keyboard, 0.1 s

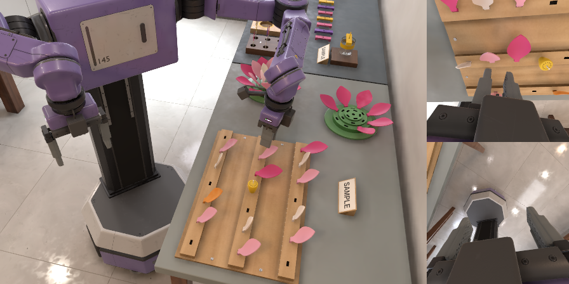R -274 606 588, 0 100 0, -86 0 -51, 94. L 153 726 749, -7 100 4, -47 1 -88, 23. Base. Camera 840, 1 70 71, 100 -1 0

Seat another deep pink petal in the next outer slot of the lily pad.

L> a9 f5 s8 q2
